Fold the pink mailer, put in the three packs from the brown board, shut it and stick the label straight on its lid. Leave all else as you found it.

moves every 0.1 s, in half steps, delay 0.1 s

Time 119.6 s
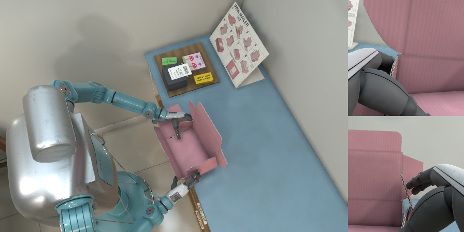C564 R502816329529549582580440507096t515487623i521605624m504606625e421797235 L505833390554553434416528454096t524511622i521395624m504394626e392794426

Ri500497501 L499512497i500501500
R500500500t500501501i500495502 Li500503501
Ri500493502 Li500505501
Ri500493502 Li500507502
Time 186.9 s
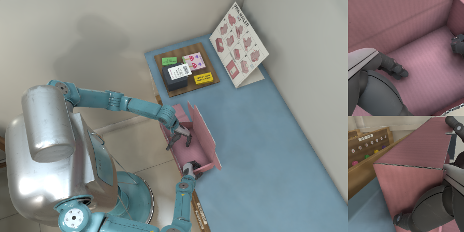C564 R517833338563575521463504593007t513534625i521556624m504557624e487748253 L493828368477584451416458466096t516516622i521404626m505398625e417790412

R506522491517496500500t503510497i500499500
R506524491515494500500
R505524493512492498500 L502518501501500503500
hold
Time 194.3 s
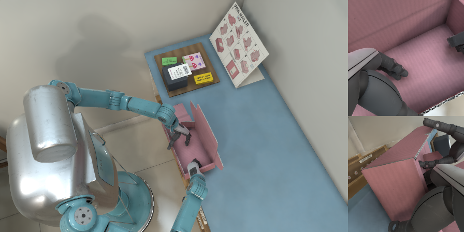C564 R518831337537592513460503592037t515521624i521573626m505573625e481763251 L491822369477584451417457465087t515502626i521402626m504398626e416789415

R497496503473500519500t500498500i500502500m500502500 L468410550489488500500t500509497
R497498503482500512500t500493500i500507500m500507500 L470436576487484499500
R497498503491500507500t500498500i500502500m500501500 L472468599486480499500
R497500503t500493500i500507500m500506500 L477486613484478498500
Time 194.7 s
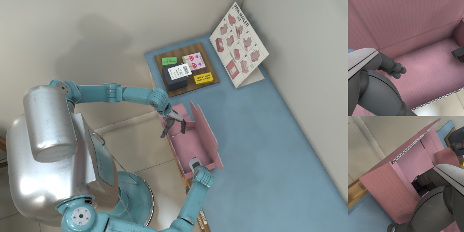C564 R516830337525597497459513590047t515516624i521578626m505578625e484761258 L485806382484581443420455460096t515512623i521395624m504394626e409787426

R496502505t500498500i500501500m500501500 L482496616480474496500
R496502505t500493500i500506500m500507500 L494512586475470497500
R497502507t500498500i500501500m500502500 L509528549474464496500
R499502508t500493500i500507500m500507500 L523550522472460495500
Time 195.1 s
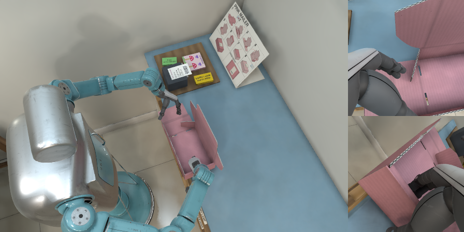C564 R515830338525597496459514590056t515511624i521582626m504583625e484761259 L483806402499570429428450452096t515512623i521395624m504394626e397789431

R498502510t500498500i500502500m500502500 L528568507471460493500
R496502509t500493500i500507500m500507500 L517566483476466495500
R497502507t500498500i500502500m500502500 L503552460484476496500
R499504504t500493500i500507500m500507500 L499532437491484496500
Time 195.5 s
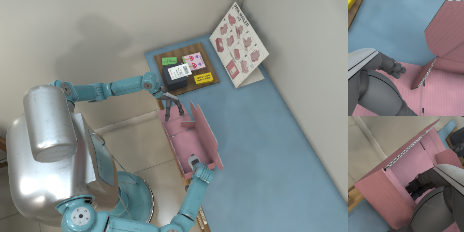C564 R515831340524597496459514590067t515506624i521588626m504588625e484761260 L488818401521555419440442445096t515512623i521395624m504394626e391796422

R497508501t500494500i500506500m500506500 L498518424494492498500
R496520499t500494500 L505508418
R496530499 L515502420
R499526497 L534500432
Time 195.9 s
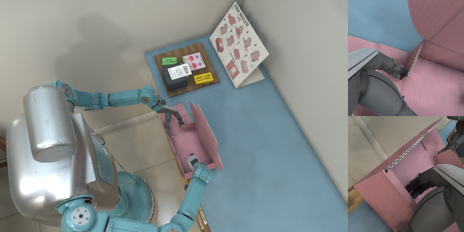C564 R514832340524597497459513590079t515499624i521593626m504594625e484763261 L489821385526552419442441444096t515512623i521394624m504394626e391800413

Ri500503499 L549498446
Ri501504499 L556498466i501500500
Ri501505499 L545500485e541488499
L497502507e495496519
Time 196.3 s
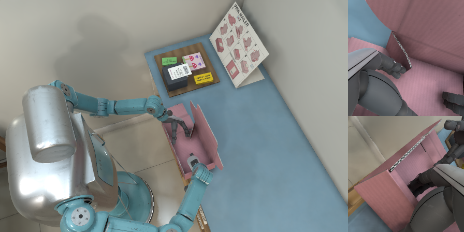C564 R514833341524597499459511590080t515499624i520592625m504595625e484763261 L498821375526552419442441444096t515512623i521395624m504394626e401799408

Ri501506500 L450504530e449506531
L438504553i500498499
Ri501506500 L449498570t500497501i500501500m500503499
Ri502507499 L461472571
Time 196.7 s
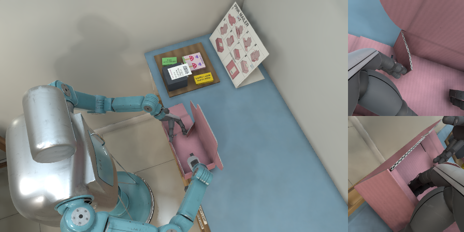C564 R514833341524597500459510591080t515499624i520592626m504595625e484763260 L489821382526552419442442443096t515512623i521397625m504394626e390800416

L461446560t500495502i500501500m500502500
Ri502508499 L454444535503500497500i500498499
L444456512509500493500t500490503i500501501m500503501
Ri501508499 L433468495517500485500t500499500i500496499m500502500
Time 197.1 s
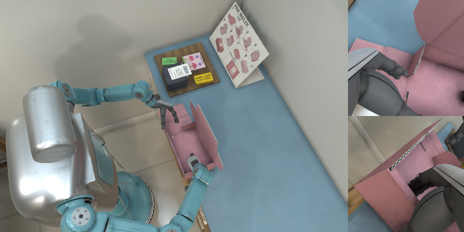C564 R514833340524597500459510591080t515499624i521593625m504595625e484763260 L479811392528553420441444442092t515507625i521402627m504396625e381797423

Ri501508499 L422480484519500479500t500498500i500501499m500504500
Ri501509499 L414498473515502484500t500501499i500501499m500504500
L414518466507502492500t500498499m500504500
L437552469t500498499i500502499m500504499
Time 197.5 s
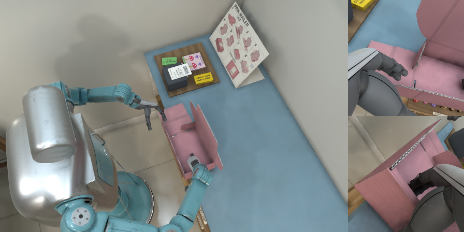C564 R514833340524597500459510591080t515499624i521593626m504595625e484763260 L462809388534559427435459436086t516504625i521403626m504401626e360796421

Ri502509499 L468578479t500497500i500504500m500504500
Ri502509498 L508572497t500496500i500503500m500501500
Ri502510498 L540552514500500500500t500486501i500508501m500505500
L564528519t500499500i500501500m500502500
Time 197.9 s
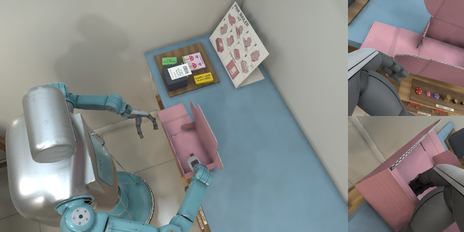C564 R514833340524597500459510591081t515499624i521594626m504595625e484763260 L458822385534559427434459436079t516500625i521406626m504404625e355797416

L574512514t500495500i500504500m500503500
L580502499t500506499i500497499m499500500
L577502485i500496499
Ri502510498 L551500486i501494500m500499500
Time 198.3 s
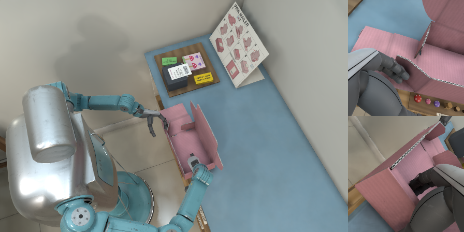C564 R515833340524597500459510591081t515499624i521594626m504595625e484763260 L473824386534559427434459436072t516496625i520411626m504407625e371801414

Ri502509498 Li501495500
hold
hold
Ri502507499 Li501500500
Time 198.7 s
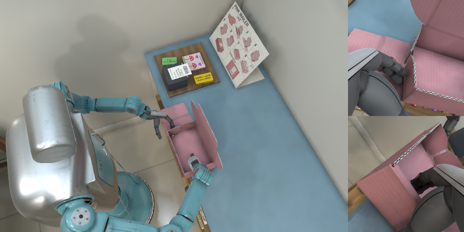C564 R515833340524597500459510591082t515499624i521596625m504595625e484763260 L477824385534559427435459436078t515499624i521405625m504406625e373802414

hold
L504502501i501501500
Ri503507499 L504504501
Ri503507499 Li500502500
hold
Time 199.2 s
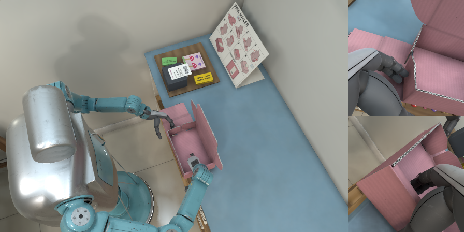C564 R515833340524597500459510591082t515499624i521596626m504595625e484763260 L477825385535559427434460436078t516499624i521406625m504406625e373802414

Ri503506498
hold
L510502485
L528500457i500502500
Ri502506500 L530500435e534514462
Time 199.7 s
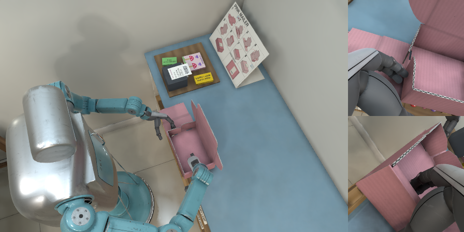C564 R515833341524597499459511591082t515499624i521595625m504595625e484763260 L480825381535559427434460436078t516499624i521406625m504406625e376803411

R497522497492500499500 L515500424
L497498432
Ri502505499 L483498444m500501500
L491502484i500499500
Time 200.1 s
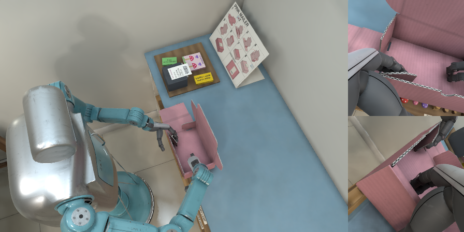C564 R515833340523597499459510591082t515499624i521596625m504595625e484763260 L480824367535559427435460436078t516499624i521408625m504405625e378805402

L512504535m500502500
Ri502504500 L516504575
L497504589m500502500
L471492585t500503500i500497500m500498500
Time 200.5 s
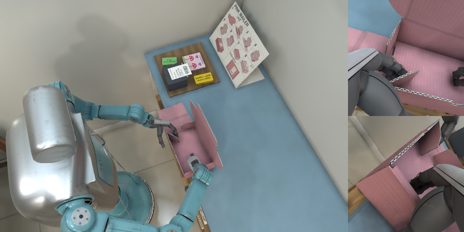C564 R515833340523597499459510591082t515499624i521596625m504595625e484763260 L481825379534559427434459436077t516499624i521407625m504407625e377803410

L451472571
L448468555503502499500t500503500i500497500m500496500e447472552
L456484541507504498500e454474544
Ri502504499 L465498534512508498500t500501500e463476535
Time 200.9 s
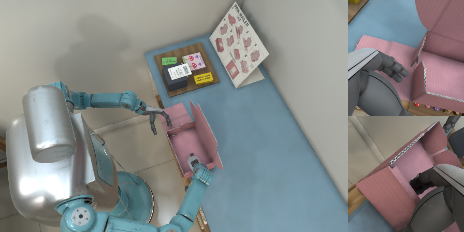C564 R514833341523597499459510591082t515499624i521595626m504595625e484763261 L470820391534561428433462436084t515503624i521404625m504404625e366798420

L469504531519512497500
L470504527527516496500t500501500i500499500m500499500
L471504525535520494500
Ri502503500 L474504522540524492500
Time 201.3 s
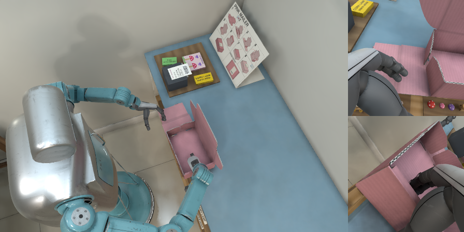C564 R514833341523597499459510591082t515499624i521596625m504595625e484763261 L463821397529572437425476438086t515504624i521403625m504403625e360793427

L475506520544526492500
L478506517547528491500
L480506513549528491500
L483506510549528491500t500501500
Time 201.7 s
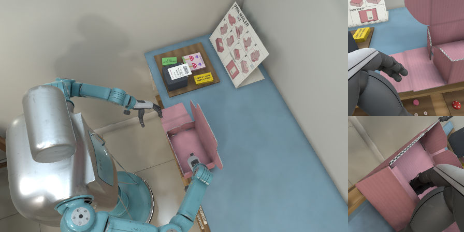C564 R514833341523597499459510591081t515499624i521595625m504595625e484763261 L458822402524588460413502451086t515504624i521402625m504402625e355788432

L484508509548528493500
L484510509546526492500
L486510507547526491500
Ri501503500 L486510507549526491500
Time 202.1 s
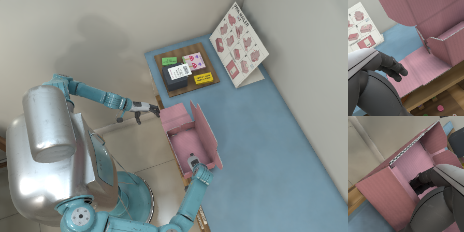C564 R514833341523597499459510591081t515499624i521595625m504595625e484763261 L454824404525596489406521473087t515505624i521402625m504402625e352785434

L486512507549526491500
L489514506549526491500i500499500m500499500
L489514506549526491500
L489516506549526491500e486492499
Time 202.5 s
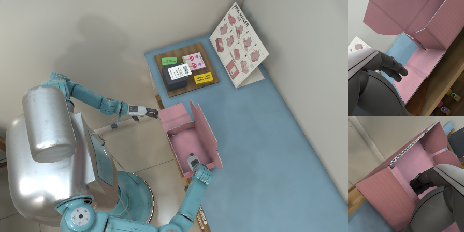C564 R514833341523597500459510591081t515499624i521595626m504595625e484763261 L451826407532593518405532502088t515505624i521402625m504402625e348783433

L489518506549524491500e484494496
L491520507549524491500e484498492
Ri502503499 L492520510549522489500e482502486
L494522510549522489500m500499500
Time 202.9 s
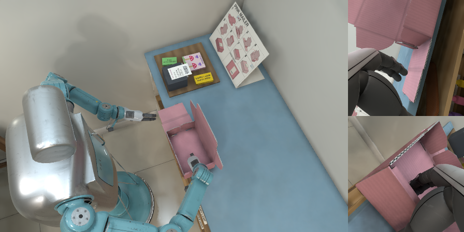C564 R514833341523597500459510591081t515499624i521595626m504595625e484763261 L449830409544579543411533531088t515505624i521401625m504402625e345782432

L494524510549520489500
L496528511547518489500t500501500i500499500
L499530513545518490500
L504534512546520492500
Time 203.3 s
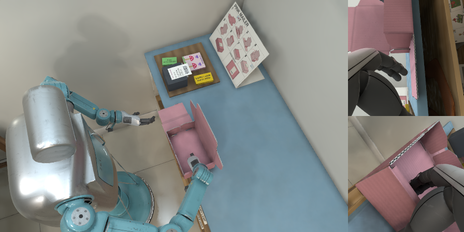C564 R514833341523597499459510591082t515499624i521595625m504595625e484763261 L448834412557556560419525554090t515506624i521401625m504401625e341785427

L506542511548524493500e509512493
L506548511548526493500t500501500m500499500e520510504
L508550512548526493500e530510512
Ri502502501 L508538507538522496500e528508511
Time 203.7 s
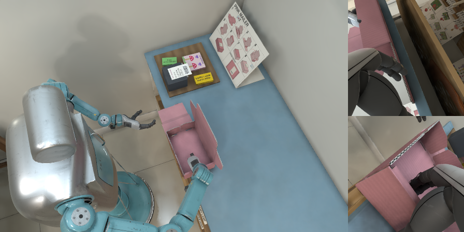C564 R514833341523597499459510591081t515499624i521595625m504595625e484763261 L450843414571530564432506573091t515507624i521400625m504400625e345787426

L505518504520512499500
hold
L502500501500500500500
hold
hold
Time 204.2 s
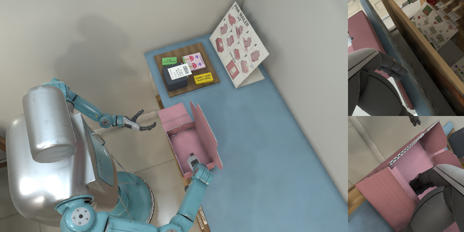C564 R514833341523597500459510591081t515499624i521595626m504595625e484763261 L451845415574524562436500577091t515507624i521400625m504400625e347787427

Ri502503499 L535506525500502500500
L566508545500506500500
L566506545
L544500535499504502500
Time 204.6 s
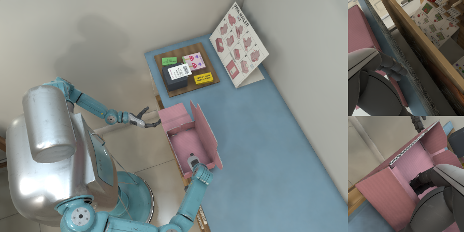C564 R514833341523597499459510591081t515499624i521595625m504595625e484763261 L460846421576523560438500578091t515507624i521400625m504400625e355789430

L522476521
L507452514
Ri501502500 L503436503495502507500
L506424500491504512500
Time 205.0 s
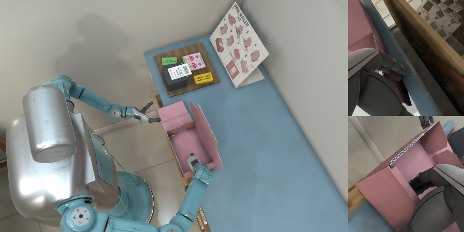C564 R514833341523597499459510591081t515499624i521595625m504595625e484763261 L463837424576526559439500579091t515507624i521400625m505400625e353785433

L512418492489506513500m499500500e501448552
L515420484488508515500e533426580
L516426481486508518500e547416581
L522428466483508521500
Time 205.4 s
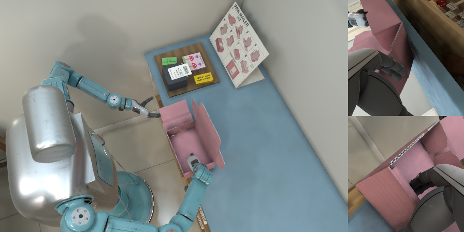C564 R514833341523597499459510591081t515499624i521595625m504595625e484763261 L465820421576539552444500583091t515507624i521400625m505400625e357771447

L529430447482510525500t500499500m499500500
L535444432483510526500
L538460425486512525500t500498500i500501500m499501500
L541472424487512523500
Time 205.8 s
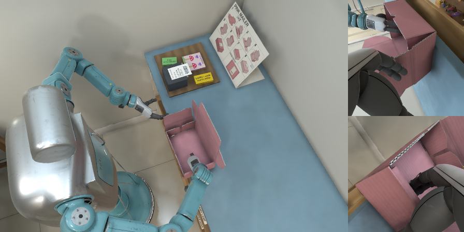C564 R514833341523597499459510591081t515499624i521595625m504595625e484763261 L472809407571557541450500586090t515506624i521401625m504401625e373765454

L548482429487512521500t500497500i500502500m500502500
Ri502502500 L558494439488514519500t500496501i500502501m500501500
L568506454490514520500t500489501i499507501m501503500
L571520461492512516500t500477501i499513501m500507500
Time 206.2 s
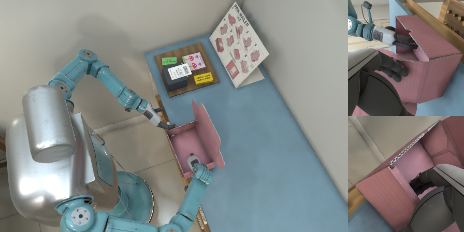C564 R514833341523597499459510591081t515499624i521595625m504595625e484763261 L483807394565569530458500591080t515501625i521408627m504403625e391767451

L568536464494510510500t501469499i500516500m500511500
L558550473497506507500t502467495i500518498m500513499
L547556484498502506500t500510499i501494499m500504500
L531556493498500506500t499520500i501486499
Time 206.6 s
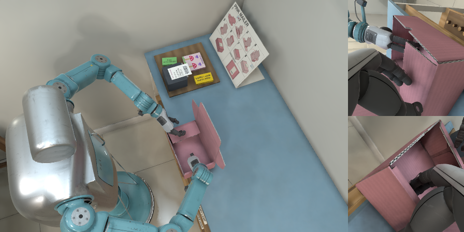C564 R514833341523597499459510591081t515499624i521595625m504595625e484763261 L495816387562574525463500593034t517470623i520427625m504416625e404770445

Ri502502501 L518550498498500506500t499513502i501492500m500507501
L506540500498500506500t499506500i501495499m500503500
L503532503t500499500i501498500m500501500
L500528504499500504500i501502500m500500499
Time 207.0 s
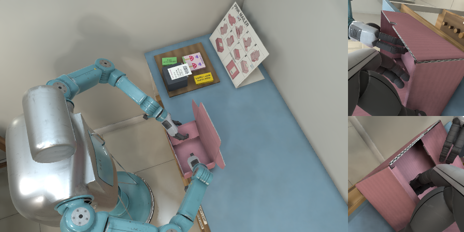C564 R514833341523597500459510591081t515499624i521595626m504595625e484763261 L497824387560577523463500593057t515488625i521413625m504418625e406773442

L500524504499500504500t500498500i501501501m500502500
Ri503502499 L502520507500500506500t500497500i500503500m500501500
L501518509t500493499i500504500m500502500
L501514509499500504500
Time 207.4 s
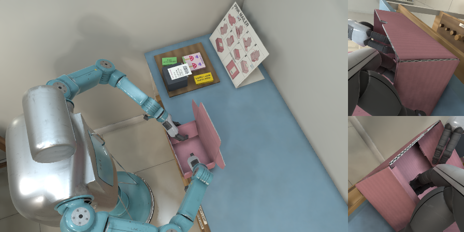C564 R514833341523597500459510591081t515499624i521595626m504595625e484763261 L497828388558579523463500593053t515485625i521415625m504419625e406773442

Ri502502499 L499514508499498504500t500494499i500505500m500503499
L502510507t500496500i500505500m500503500
L502506505499500502500t500496500m500503500
L502504505t500497500i500505500m500503500
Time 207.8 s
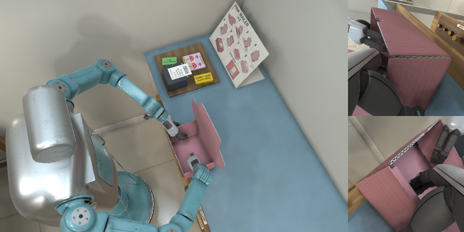C564 R514833341523597499459510591082t515499624i521595625m504595625e484763261 L496830389556580522463501593043t516479624i520419625m504422625e406772442

Ri502502501 L504504506501500503500t500497500m500503500
L505504504501500503500t500497500i500505500m500503500
Ri502501501 L505504504499500502500t500497500i500505500m500503500
L505504504t500497500i500505500
